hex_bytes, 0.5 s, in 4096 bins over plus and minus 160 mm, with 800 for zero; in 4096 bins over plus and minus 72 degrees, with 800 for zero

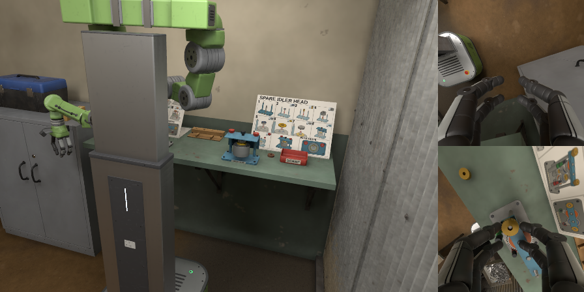R -376 485 1553, -1 100 0, 67 1 75, 29, tips 18 -22 147, 18 23 147, -18 22 147, -18 -22 147. L -763 638 1409, 0 100 0, -80 0 60, 24, tips 19 20 146, 18 -20 147, -18 -20 147, -18 19 147. Base. Camera 626, 2 37 93, 100 -4 0

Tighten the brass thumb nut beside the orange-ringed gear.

7FE7FE80E800800800EE38008E37AC8006CF7838006CA77F80093977E800800800800800800D08800800800800800800800800800800800800800800800
